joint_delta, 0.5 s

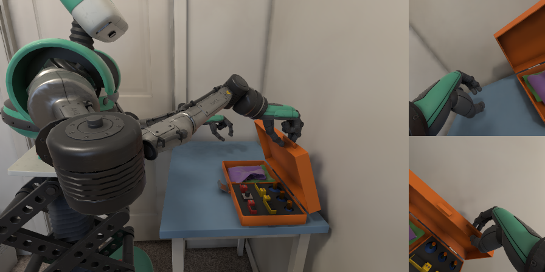R joints 61 73 -48 122 35 -58 56, 585 -274 979, 42 -1 -91, 91 -1 42, 17, tips 16 33 123, 23 65 125, 6 65 124, -10 42 58, -22 41 52. L joints 28 32 -35 119 -10 -60 54, 582 121 865, 53 -7 -84, -85 -4 -53, 25, tips 15 -27 124, 24 -66 126, 7 -67 125, -10 -40 66, -21 -39 60. Torso joints 201. Base. Camera 196 -760 1175, 29 90 -31, 95 -30 3

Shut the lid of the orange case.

R462540501537446550551503t500498501i500499500m500501501r500498505l501498504 L501499500499500500500501t500501500i500499500m500500500r500500500l500500500 B500500500
